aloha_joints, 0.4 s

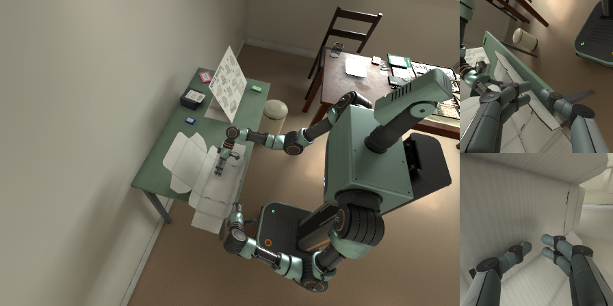R joints 23 -4 69 42 -84 -88, 563 -37 827, 11 72 -69, -1 69 72, 15, tips 0 -16 144, 12 16 147, -12 16 147. L joints -4 20 108 69 -91 -54, 405 150 877, 5 -75 -65, -37 59 -71, 14, tips 0 15 145, 12 -16 146, -12 -17 146. Torso joints 741. Base. Camera 409 497 1906, 10 -53 -84, -96 -26 5
[-0.067, 0.355, 1.879, 1.202, -1.586, -0.949, 0.11, 0.000, 0.015, 0.145, 0.012, -0.016, 0.146, -0.012, -0.017, 0.146, 0.395, -0.070, 1.210, 0.738, -1.463, -1.534, 0.12, 0.000, -0.016, 0.144, 0.012, 0.016, 0.147, -0.012, 0.016, 0.147, 0.741, 0.000, 0.000, 0.000]

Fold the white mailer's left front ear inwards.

[-0.001, 0.365, 1.730, 1.157, -1.651, -1.431, 0.02, 0.000, 0.009, 0.145, 0.012, -0.009, 0.146, -0.012, -0.010, 0.146, 0.390, -0.069, 1.186, 0.739, -1.449, -1.544, 0.29, 0.000, -0.038, 0.149, 0.012, 0.017, 0.147, -0.012, 0.017, 0.147, 0.740, 0.000, 0.000, 0.000]
